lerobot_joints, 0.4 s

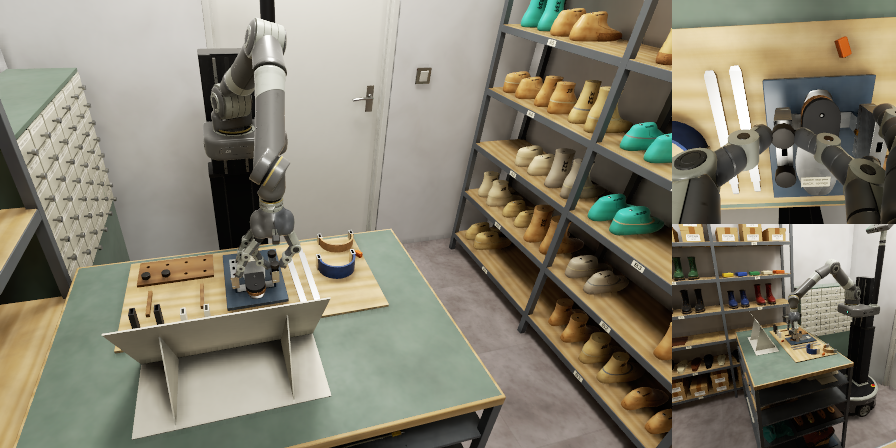R joints -20 46 -23 89 6 58 70, 667 46 126, 0 0 -100, -11 -99 0, 20, tips 0 -23 175, 30 95 177, 0 20 178, -30 95 176. Torso joints 863. Base. Camera 1594 -71 858, -80 25 -55, 27 96 4
{"j1.pos": -20.3, "j2.pos": 45.8, "j3.pos": -22.9, "j4.pos": 89.5, "j5.pos": 6.2, "j6.pos": 57.6, "j7.pos": 70.1, "grip.pos": 13, "thumb_x.pos": 0.0, "thumb_y.pos": -23.4, "thumb_z.pos": 175.3, "index_x.pos": 30.3, "index_y.pos": 94.6, "index_z.pos": 176.6, "middle_x.pos": 0.0, "middle_y.pos": 19.5, "middle_z.pos": 177.6, "ring_x.pos": -30.3, "ring_y.pos": 94.9, "ring_z.pos": 176.4, "t1.pos": 862.9, "forward.pos": 0.0, "left.pos": 0.0, "turn_left.pos": 0.0}

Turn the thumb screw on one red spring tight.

{"j1.pos": -27.9, "j2.pos": 48.7, "j3.pos": -34.2, "j4.pos": 89.8, "j5.pos": 16.1, "j6.pos": 60.5, "j7.pos": 109.5, "grip.pos": 3, "thumb_x.pos": 0.0, "thumb_y.pos": -16.5, "thumb_z.pos": 173.1, "index_x.pos": 30.3, "index_y.pos": 94.2, "index_z.pos": 176.8, "middle_x.pos": 0.0, "middle_y.pos": 8.7, "middle_z.pos": 173.8, "ring_x.pos": -30.3, "ring_y.pos": 94.8, "ring_z.pos": 176.4, "t1.pos": 863.1, "forward.pos": -0.2, "left.pos": 0.0, "turn_left.pos": 0.0}
